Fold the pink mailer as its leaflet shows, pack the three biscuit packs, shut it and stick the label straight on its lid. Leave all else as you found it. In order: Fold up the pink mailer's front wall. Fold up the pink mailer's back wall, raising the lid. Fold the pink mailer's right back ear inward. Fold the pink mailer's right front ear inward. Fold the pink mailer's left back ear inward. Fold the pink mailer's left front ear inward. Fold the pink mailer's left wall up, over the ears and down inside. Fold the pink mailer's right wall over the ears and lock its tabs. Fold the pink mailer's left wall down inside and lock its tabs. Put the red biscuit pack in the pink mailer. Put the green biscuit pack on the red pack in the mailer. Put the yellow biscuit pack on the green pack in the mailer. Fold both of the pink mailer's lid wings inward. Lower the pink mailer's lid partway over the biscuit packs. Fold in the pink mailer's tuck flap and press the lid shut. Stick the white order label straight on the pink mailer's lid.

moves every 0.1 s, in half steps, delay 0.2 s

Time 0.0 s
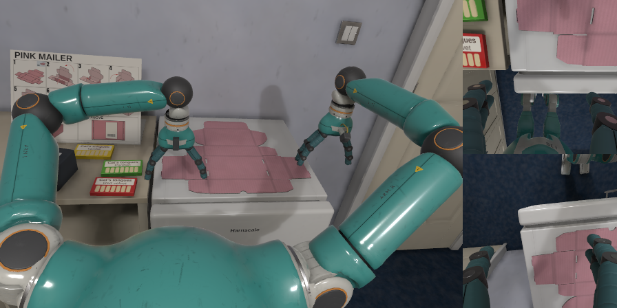C534 R582621436500600501400500491126t500425646i512574647m488574647e605566364 L477633420500600500600500510126t500575645i512426647m488426647e407588403

hold
B501499500
B502495501
B504489502
B506483502
B508479503
B509475504
B511471504
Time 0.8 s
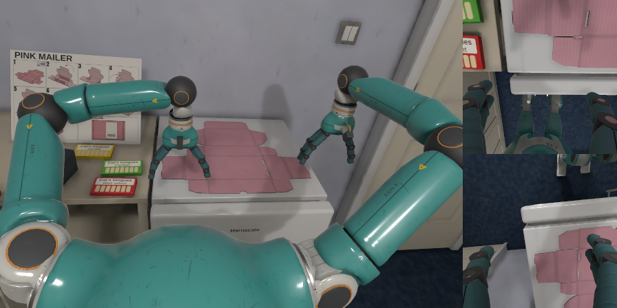C534 R585620438500600501400500490126t500425646i512574647m488574647e608566367 L481633422500600500599500510126t500575645i512426647m488426647e411588404

B512468505
B513466505
B513464505
B514463505
B514463506
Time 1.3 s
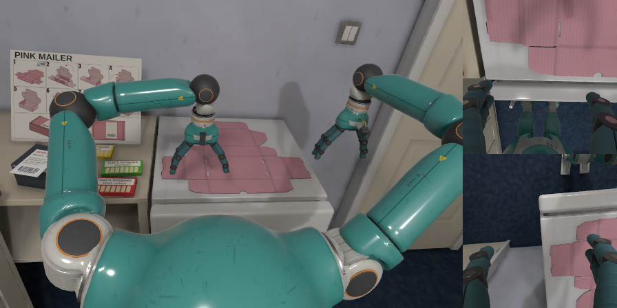C534 R598621447500600501401500489126t500425646i512574647m488574647e623566376 L494633430500600500599500512126t500575645i512426647m488426647e424588410

B513465506
B512467505
B512469504
B511472504
B509476504
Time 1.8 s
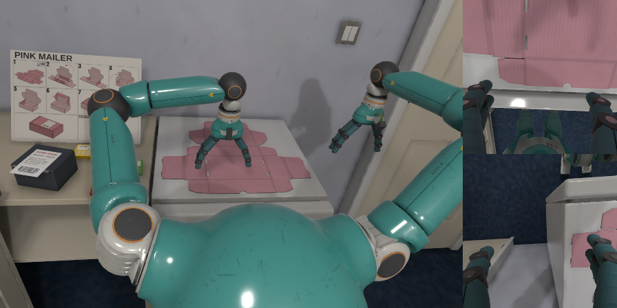C534 R614621458499600501401500487126t500425646i512574647m488574647e640566388 L510634439500600500599500514126t500575645i512426647m488426647e441588418

B507481503
B505486502
B503491501
hold
hold
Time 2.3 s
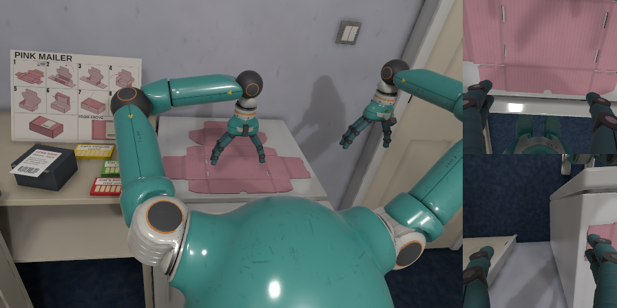C534 R624621466499600501401499486126t500425646i512574647m488574647e650566395 L520633445499600500599501515126t500575645i512426647m488426647e451588423

hold
hold
hold
hold
hold
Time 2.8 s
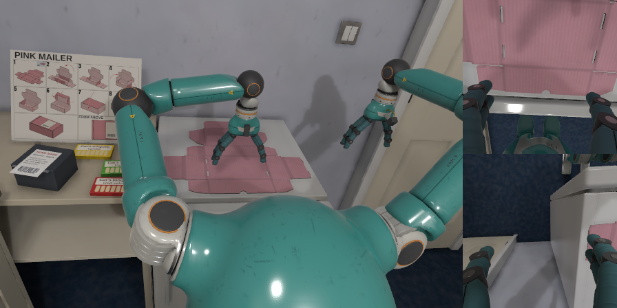C534 R624621466500600501401500486126t500425646i512574647m488574647e651566396 L521633445500600500599500515126t500575645i512426647m488426647e452588423

hold
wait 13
L494498509500462500500
L487494519500422500500
L484492523500408500500
L486494525500406500500
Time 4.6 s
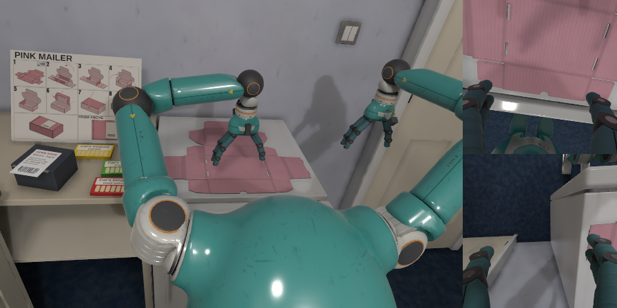C534 R624621466499600501401500486126t500425646i512574647m488574647e651566396 L520633446499600500594501534126t500575645i512426647m488426647e452588423

L484494523500406500500
L484492523500408500500e495480489
L484492523500408500500e498478490
L484494523500406500500e499482491
L484494523500406500500
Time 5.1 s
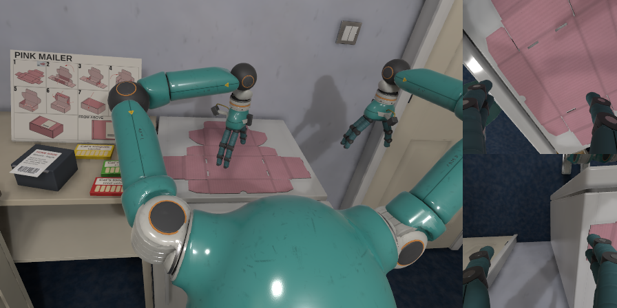C534 R624621466500600501401500486126t500425646i512574647m488574647e651566396 L516631453500600500535500594126t500575645i512426647m488426647e450584421

L484494523500408500500
L484492523500408500500
L486494522500406500500
L486494522500406500500
L484494523500408500500e504482492
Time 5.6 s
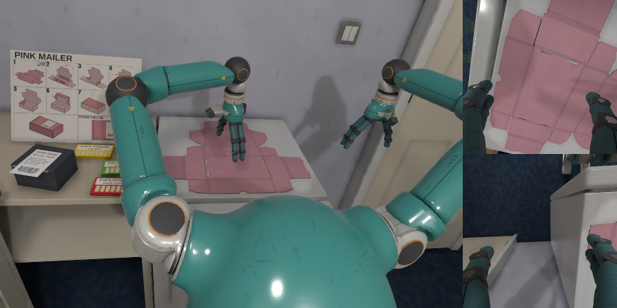C534 R624621466500600501401500486126t500425646i512574647m488574647e651566396 L512629459500600499451500587126t500575645i512426647m488426647e450580419

L484492523500408500500
L484492523502406499500
L486494522502406499500
L486494522500414500500
L492496513500446500500
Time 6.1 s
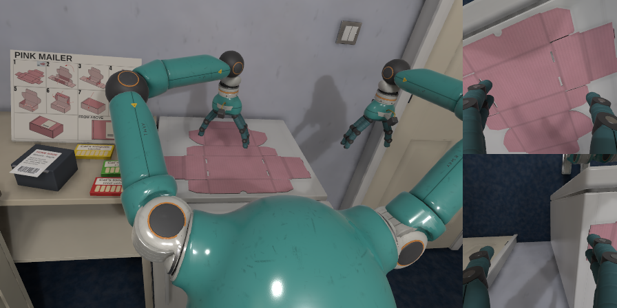C534 R624621466500600501401500486126t500425646i512574647m488574647e651566396 L508628465501600500402501518126t500575645i512426647m488426647e451576417

hold
L500500500500498500500
hold
hold
hold
R503500500
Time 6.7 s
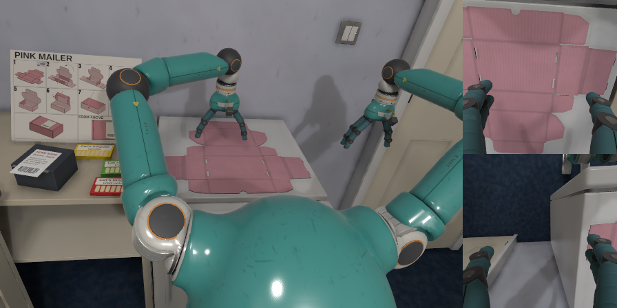C534 R624621466500600501401500486126t500425646i512574647m488574647e651566396 L506627467501600500401501485126t500575645i512426647m488426647e452575417

R506500501501498502500
R510498500502496503500
R516498501503494505500e513508491
R521498502505494507500e516510488
R527500503506492508500e522516489
R530502504506488508500e526522489
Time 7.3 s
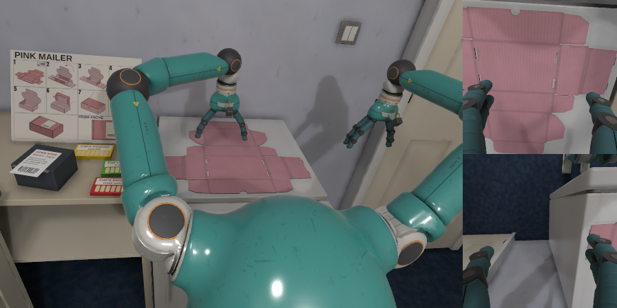C534 R627620466497600503402497482126t500425646i512574647m488574647e653567395 L506627467501600500401501485126t500575645i512426647m488426647e452575417

R531506505507486510500e529528489
R531510505508482511500e532532490
R529514506508480511500e533538491
R526518509509478513500e531542495
R521524512509474513500e530548501
